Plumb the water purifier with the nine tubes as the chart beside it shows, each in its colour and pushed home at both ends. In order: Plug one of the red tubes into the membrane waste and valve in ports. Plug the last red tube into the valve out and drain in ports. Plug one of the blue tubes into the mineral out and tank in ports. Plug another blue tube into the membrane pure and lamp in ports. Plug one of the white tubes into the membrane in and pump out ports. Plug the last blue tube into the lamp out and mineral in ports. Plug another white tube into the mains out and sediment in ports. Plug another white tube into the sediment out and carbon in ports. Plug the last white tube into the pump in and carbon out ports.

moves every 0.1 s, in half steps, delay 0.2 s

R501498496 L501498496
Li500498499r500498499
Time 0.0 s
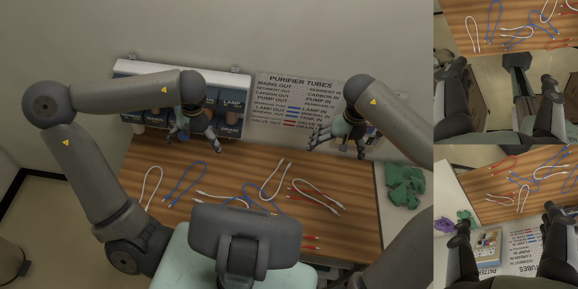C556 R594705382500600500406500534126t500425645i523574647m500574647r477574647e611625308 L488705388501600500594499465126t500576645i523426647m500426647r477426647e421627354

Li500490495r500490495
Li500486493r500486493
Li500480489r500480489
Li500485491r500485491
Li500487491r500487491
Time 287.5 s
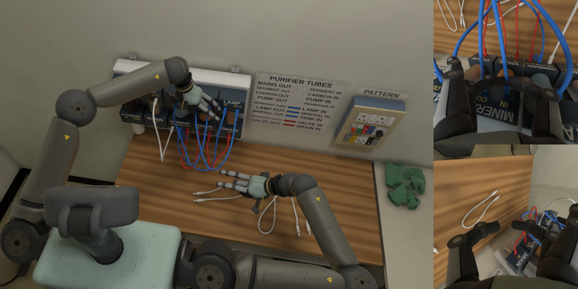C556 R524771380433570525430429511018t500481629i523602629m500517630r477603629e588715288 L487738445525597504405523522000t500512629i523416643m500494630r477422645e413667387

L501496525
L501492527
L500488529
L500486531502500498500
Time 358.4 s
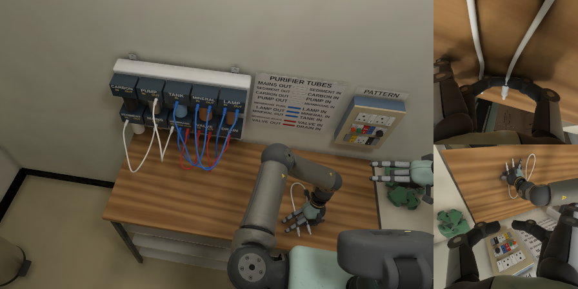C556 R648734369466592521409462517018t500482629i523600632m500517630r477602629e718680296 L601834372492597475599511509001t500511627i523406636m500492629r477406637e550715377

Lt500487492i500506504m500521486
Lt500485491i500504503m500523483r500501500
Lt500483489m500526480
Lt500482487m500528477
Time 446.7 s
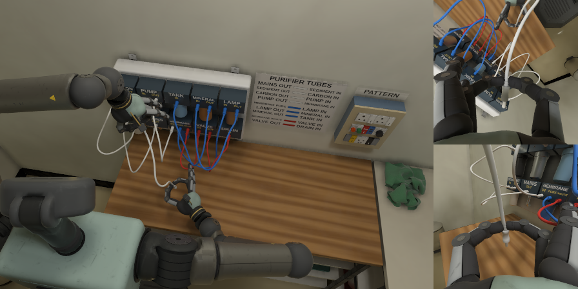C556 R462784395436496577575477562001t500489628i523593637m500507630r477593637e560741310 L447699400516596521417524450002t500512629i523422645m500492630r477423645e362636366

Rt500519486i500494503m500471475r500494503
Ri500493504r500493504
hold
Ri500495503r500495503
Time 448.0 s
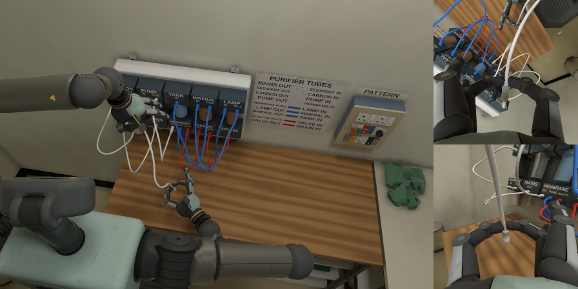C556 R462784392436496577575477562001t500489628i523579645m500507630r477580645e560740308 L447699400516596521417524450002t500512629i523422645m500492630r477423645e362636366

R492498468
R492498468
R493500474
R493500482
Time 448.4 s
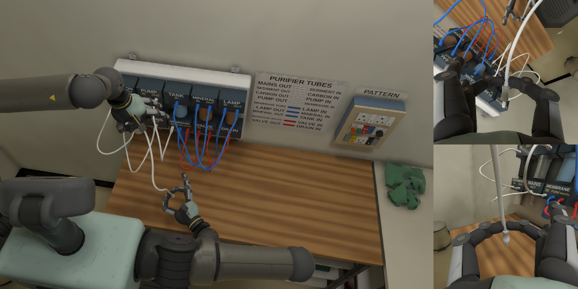C556 R461784385436496577575477562001t500489628i523579645m500507630r477580645e561739306 L447700400516596521417524450002t500512629i523422645m500492630r477423645e362636366

R496498491
hold
hold
B501501500
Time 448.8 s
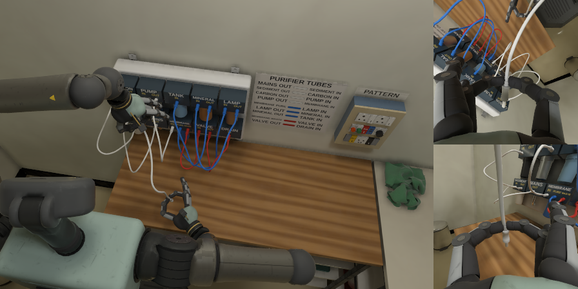C556 R460784381436496577575477562001t500489628i523579645m500507630r477580645e561739305 L447699400516596521417524450002t500512629i523422645m500492630r477423645e362636366

B501509500
B500524500
B499540501
R484496499 B500548502
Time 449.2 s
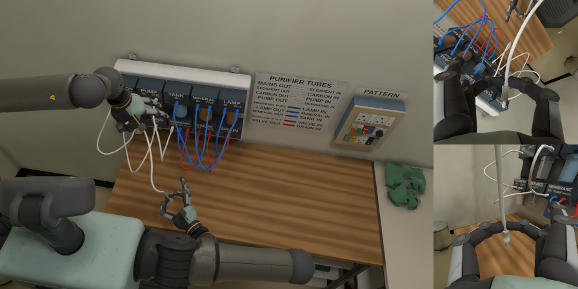C556 R459785381436496577575478562001t500489628i523579645m500507630r477580645e559739306 L446700401515597521417524450002t500512629i523422645m500492630r477423645e361636366

B500549502
B500541501
B500528500
hold
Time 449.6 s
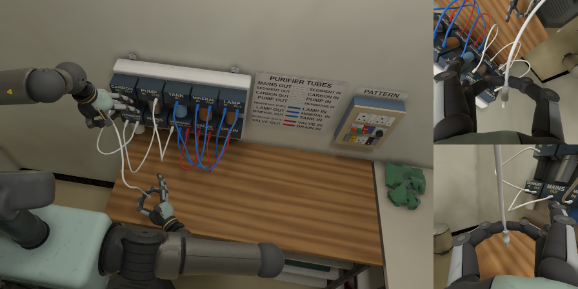C556 R435784385435497576575477562001t500489628i523579645m500507630r477579645e540740309 L421699405516596521417525450002t500512629i523422645m500492630r477423645e341636369

hold
hold
hold
hold
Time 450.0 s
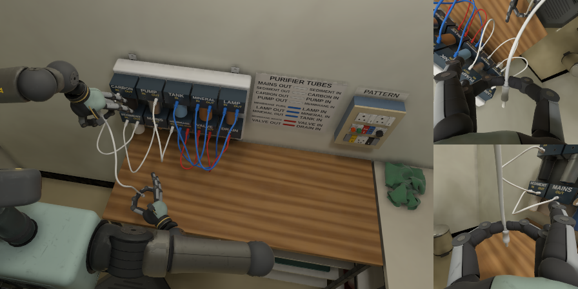C556 R433785385436496576575477562001t500489628i523579645m500507630r477579645e534739310 L420700405515596521417524450002t500512629i523422645m500492630r477423645e335636370

hold
hold
hold
hold
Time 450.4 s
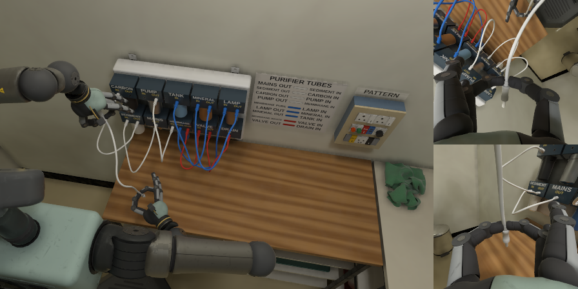C556 R432784386435496576575477562001t500489628i523579645m500507630r477579645e534740310 L419699405516596521417525450002t500512629i523422645m500492630r477423645e335636370

hold
hold
hold
R496492501502494492500 L495506503500504498500
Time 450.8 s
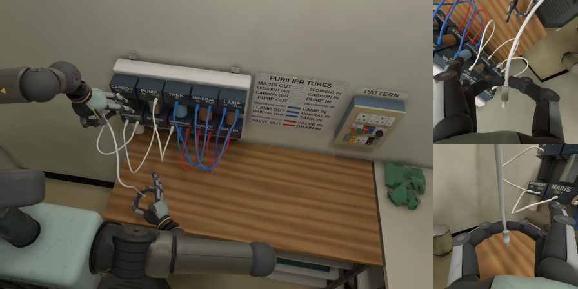C556 R433785385436496576575477562001t500489628i523579645m500507630r477579645e534739310 L420700405515596521417524450002t500512629i523422645m500492630r477423645e335636370

R498484502503488484500 L501514506500506498500
R499478504505482477500 L506520509501510496500
R497476505506478473500 L508524512501512496500
R497476505506476471500 L505526513499512496500
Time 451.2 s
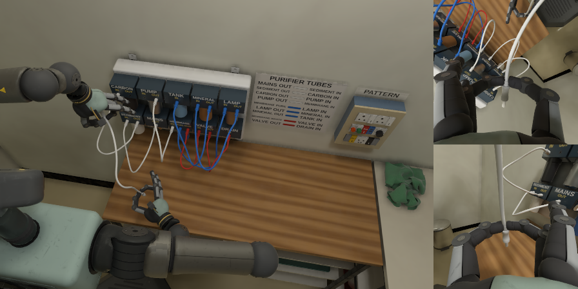C556 R433783386431500572569471566001t500489628i523579645m500507630r477579645e535736309 L420702406517596521416525453002t500512629i523422645m500492630r477423645e335637372

R497474505506476471500 L505528513499512496500
R497474505506476471500 L506528511501514494500
R495472505506476471500 L505528513501514494500
R497474505504476470500 L505526513501514494500
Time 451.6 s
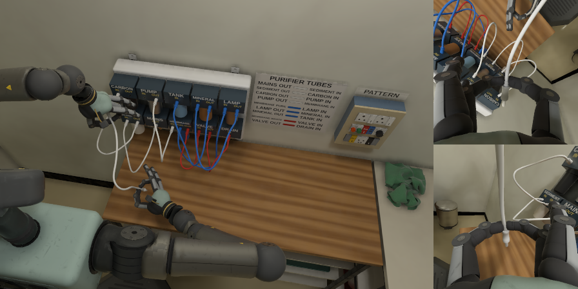C556 R432778387421514560548454575001t500489628i523579645m500507630r477579645e537725305 L423708410522596519412528461002t500512629i523422645m500492630r477423645e333641377

R497474505504476470500 L506526511499512496500
R497476505506476471500 L506526511499512496500
R499476504506476471500 L507526514501512494500e497514516
R501476504506476471500 L507526514501512494500
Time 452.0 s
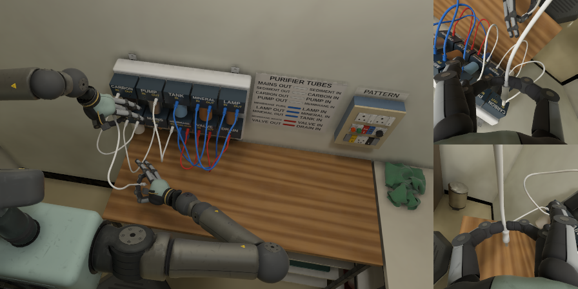C556 R432773388416530546523443579001t500489628i523579645m500507630r477579645e538719302 L425714413527595516410531470002t500512629i523422645m500492630r477423645e331645382

R499474506507476469500 L506526511501514496500
R498474508507476469500 L505528513501514496500
R499476506504478470500 L505528515501512496500
R501478506504478470500 L505528513499512494500
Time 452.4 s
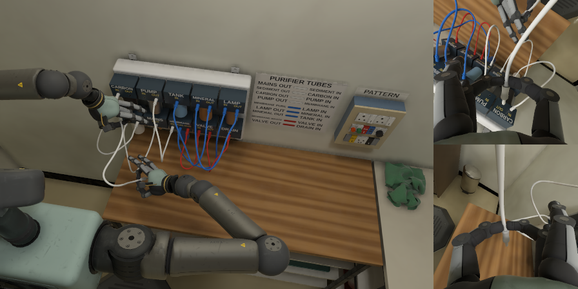C556 R433768390418547533495436577001t500489628i523579645m500507630r477579645e538717306 L427721417531594514408534480002t500512629i523422645m500492630r477423645e330648386

R501476506506476471500 L506526511499512494500
R503476507506476471500 L506526511501512496500
R503478507506476471500e490478565 L507526514501512496500
R505478507507476469500 L507526514501514496500
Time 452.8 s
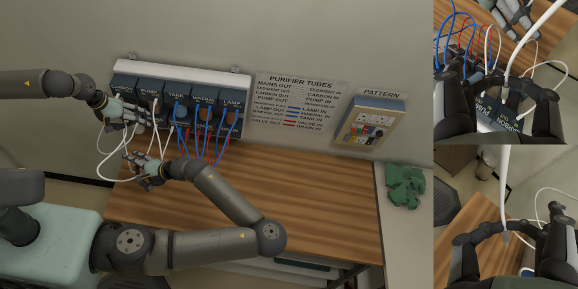C556 R434763391426563522468437571001t500489628i523579645m500507630r477579645e538715317 L429727420536593511408537488002t500512629i523422645m500492630r477423645e329653390

R507478508505476468500 L505526513501514496500
R507480508504478470500 L507526514501512494500
R509480506506478471500 L507528518501512494500
R511480506506476471500 L506528520501512496500e509518514
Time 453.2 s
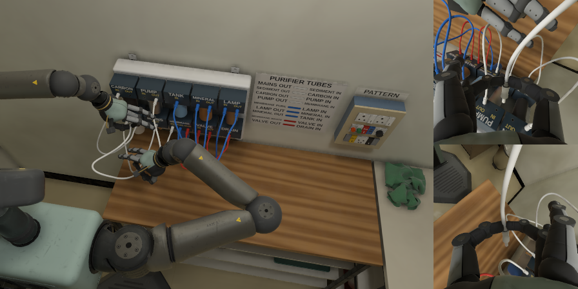C556 R436759393439578512442445560001t500489628i523579645m500507630r477579645e535710331 L431733424539592508408539498002t500512629i523422645m500492630r477423645e330657394

R513482507506476471500 L508524522501512496500
R513484507506476471500e469444549 L509522526501510496500
R515484507507476469500e467428540 L508520528499508496500
R516484510507478469500e464424533 L506516530500506498500
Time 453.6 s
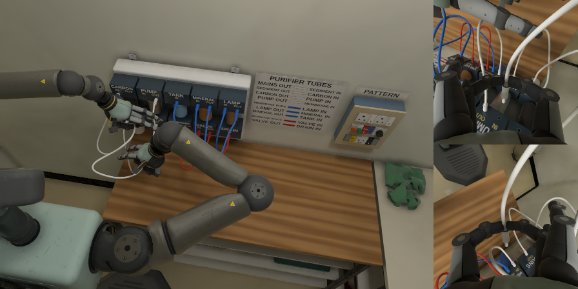C556 R440756395456589507422457546001t500489628i523579645m500507630r477579645e530702343 L433740429543590504410542507002t500512629i523422645m500492630r477423645e331661397

R517484508506478471500e462426527 L506514532500506498500
R519484508506476471500e459424522 L505508534500504498500
R521486508507476469500e456422517 L505508534500502498500
R523488509507478469500e452424513 L507504534
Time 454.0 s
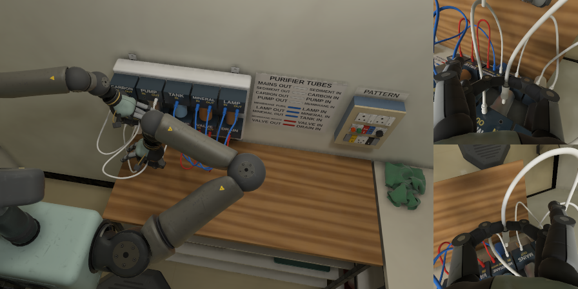C556 R444753397476597505408475529000t500489628i523579645m500507630r477579645e523686350 L435743437544590502411544511002t500512629i523422645m500492630r477423645e334665400

R521488506506478473500e452430506 L503500533
R517490506505482478500e463446502 L502500527
R512492502503488484500e473466504 L501500516
R506496499502494490500e481480504 L501498506
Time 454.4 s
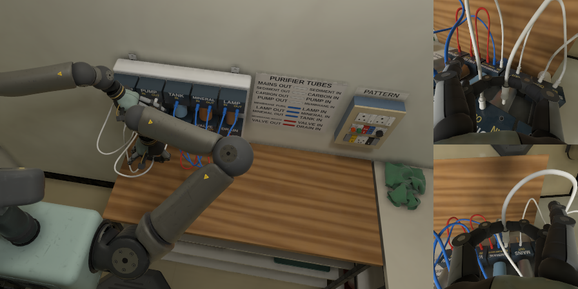C556 R450750400496600507401495512000t500489628i523579645m500507630r477579645e513670352 L437744445545589502411544512002t500512629i523422645m500492630r477423645e339668401

L500498502
Re494494499
hold
hold
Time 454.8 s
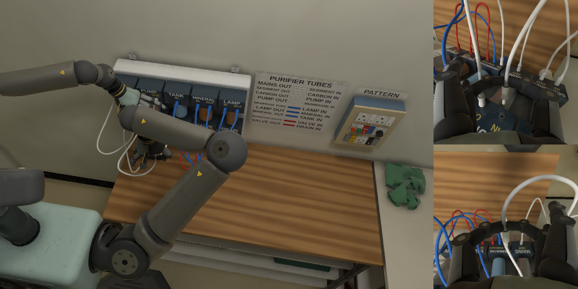C556 R452750400502600508400501508000t500489628i523579645m500507630r477579645e509664351 L437745446545589502411544512002t500512629i523422645m500492630r477423645e340668402

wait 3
L496498497
L495498497
hold
hold
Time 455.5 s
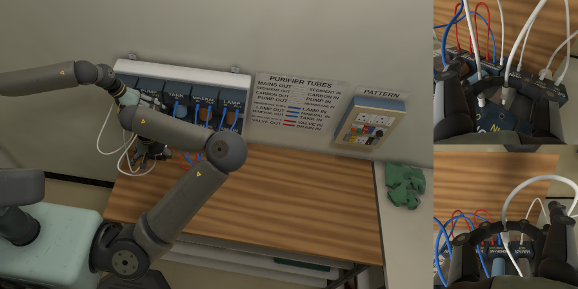C556 R452750400502600508400501508000t500489628i523579645m500507630r477579645e509664351 L437745446545589502411544512002t500512629i523422645m500492630r477423645e340668402

hold
L494484507
L490472516
L494478517
L499492512
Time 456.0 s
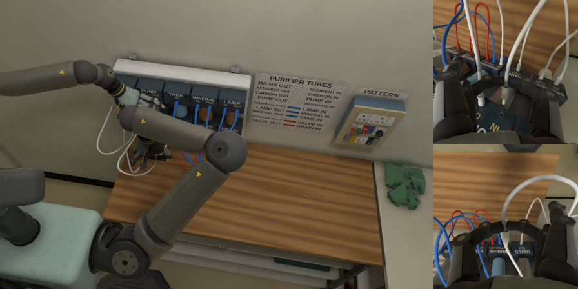C556 R452750400502600508400501508000t500489628i523579645m500507630r477579645e509664351 L437743447545589502411544512002t500512629i523422645m500492630r477423645e340668401

L502500511
R498498500 L500500510500502500500
L496492509504510501500
L492482507508518502500
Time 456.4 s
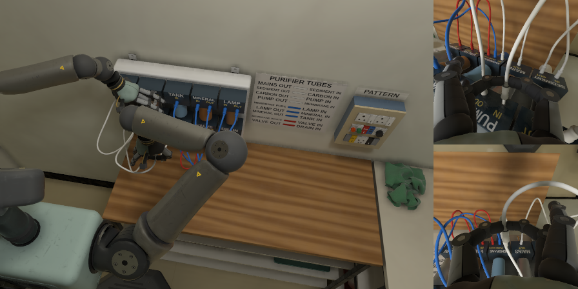C556 R452750400502600508400501508000t500489628i523579645m500507630r477579645e509664351 L436741451545589502411544512002t500512629i523422645m500492630r477423645e342668401

L494480511508514500500t500488492m500518488
L495486513t500486491m500521485
L499490514t500484489m500524482
L501492515t500482487m500526479
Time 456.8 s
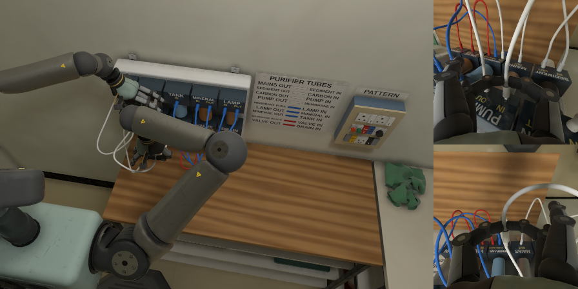C556 R452750400502600509400501508000t500489628i523579645m500507630r477579645e509664351 L436739452544590501412543522001t500512629i523422645m500493630r477423645e343667400

L499492514t500481486m500528476
Lt500480485m500529475
hold
hold
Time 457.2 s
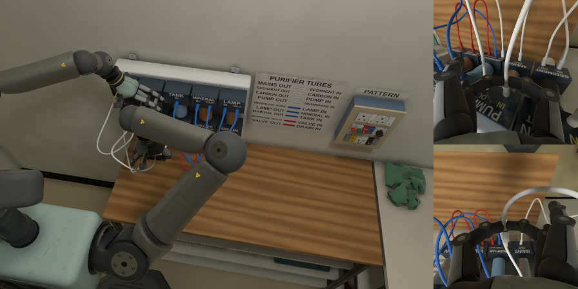C556 R452750400502600509400501508000t500489628i523579645m500507630r477579645e509664351 L436738453544590501412543522001t500512628i523422645m500493630r477423645e344667400

hold
L503496517
L506500522
L505500526
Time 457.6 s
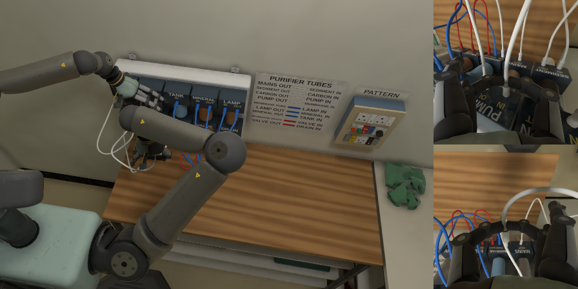C556 R452750400502600509400501508000t500489628i523579645m500507630r477579645e509664351 L436738453544590501412543522001t500511628i523422645m500493630r477423645e344667400

L502496527500500500500
L501490525
L499486526m500529476
L498482530
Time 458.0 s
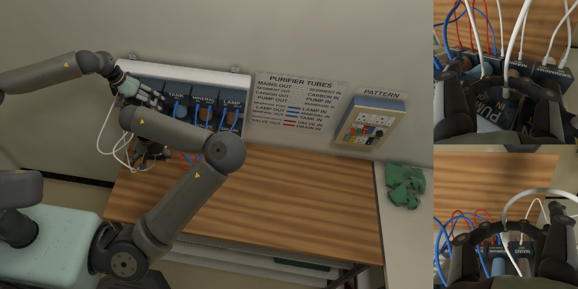C556 R451750400502600509400501508000t500489628i523579645m500507630r477579645e509664351 L436739455544590500412543522001t500511628i523422645m500493629r477423645e346668401

L497480532
L497480532
L498482528m500529475
L498490510
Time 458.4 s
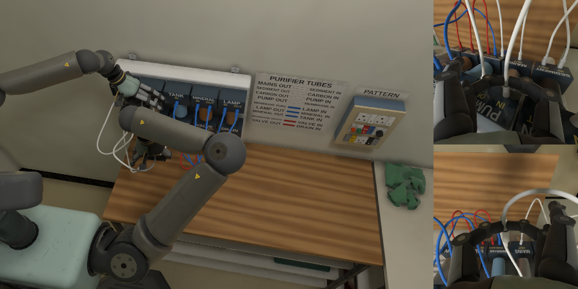C556 R452749399502600509400501508000t500489628i523579645m500507630r477579645e509664351 L436739455544590500412543522001t500512629i523422645m500493630r477423645e347669401

L495494493
L496496489t500479485
hold
hold
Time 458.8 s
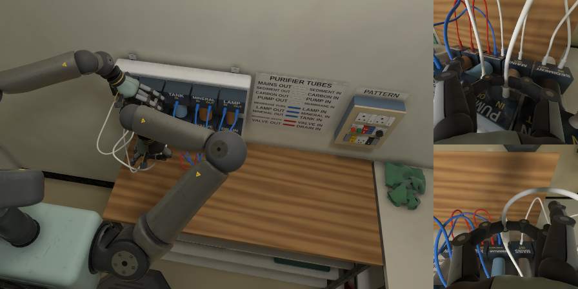C556 R452750401502600508400501508000t500489628i523579645m500507630r477579645e509664351 L436739454544590501412543521001t500511628i523422645m500493630r477423645e344668401

hold
hold
hold
L497498495
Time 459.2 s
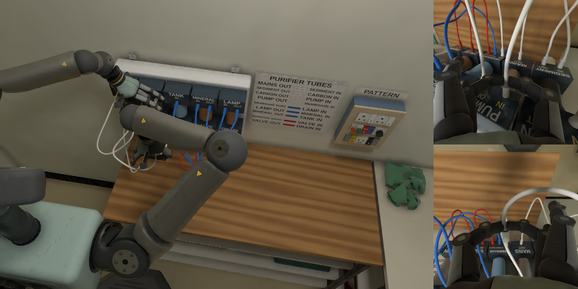C556 R452750400502600508400501508000t500489628i523579645m500507630r477579645e509664351 L436739454544590501412543521001t500511628i523422645m500493630r477423645e344667401

hold
L497496495
hold
hold
Lt500484489i500495498m500524481r500495498
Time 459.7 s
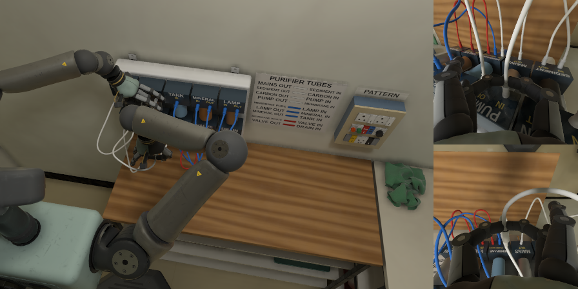C556 R452750400502600508400501508000t500489628i523579645m500507630r477579645e509664351 L436739454544590501412543522000t500511628i523422645m500493630r477423645e344667401

Lt500494496i500486492m500510493r500486492
Lt500503500i500483490m500496500r500483490
Lt500505501i500481487m500493501r500481487
Lt500505500m500492501r500486490
Lt500504500i500492494
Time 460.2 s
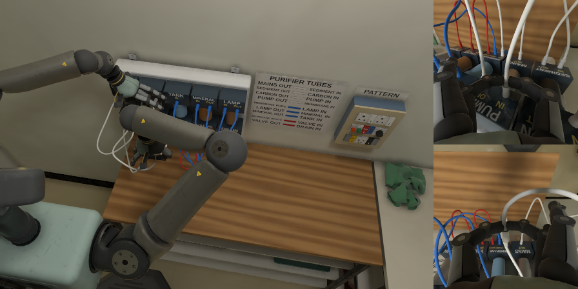C556 R452750400502600508400501508000t500489628i523579645m500507630r477579645e509664351 L436739454544590501412543522003t500512629i523411639m500492630r477411639e344667401

Lt500501500m500498500
L496498497
L486480491t500502500m500499500
L473454484i500498498
